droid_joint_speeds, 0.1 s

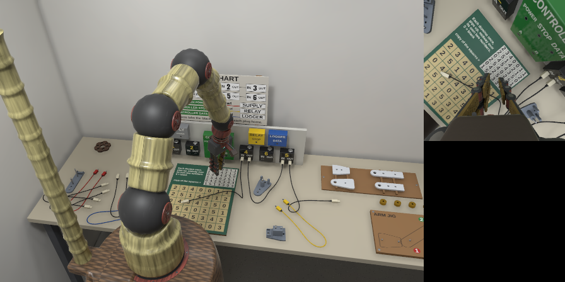R joints 4 34 43 74 20 25 -79, 646 -1 103, 9 14 -99, 84 -54 0, 21. Torso joints 355. Base. Camera -543 -373 1264, 74 24 -63, 27 -96 -5

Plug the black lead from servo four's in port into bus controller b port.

[-0.06, -0.11, 0.12, 0.06, 0.05, 0.06, -0.67, 0.84, 0.000, 0.000, 0.000, 0.00]
